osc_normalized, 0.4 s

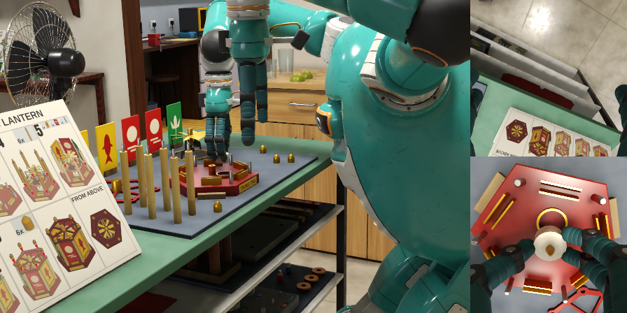R 382 -133 88, 1 0 -100, 27 96 0, 24, tips 0 -21 145, 12 20 147, -12 19 147. L 327 355 254, 0 1 -100, 11 99 1, 126, tips 0 75 145, 12 -74 147, -12 -74 147. Base. Camera 355 1257 445, 0 -97 -26, -100 1 -4

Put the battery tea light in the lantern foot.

[-0.032, 0.042, -0.091, 0.008, -0.001, -0.016, 0.86, 0.000, 0.000, 0.000, 0.000, 0.000, 0.000, 0.000, 0.000, 0.000, 0.000, 0.000, 0.000, 0.000, 0.000, 0.000, -1.00, 0.000, 0.000, 0.000, 0.000, 0.000, 0.000, 0.000, 0.000, 0.000, 0.000, 0.000, 0.000]
